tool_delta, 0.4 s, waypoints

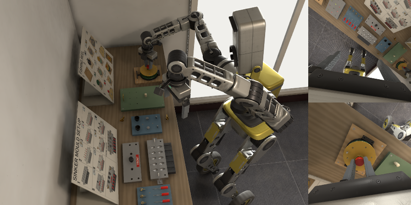R -74 1262 1388, 0 100 0, 75 0 -67, 25. L 52 863 735, 0 100 0, -50 0 86, 110. Base. Camera 2166, -2 76 65, 100 3 0

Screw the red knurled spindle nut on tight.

R500500501500500609475 L500500500 B500500500
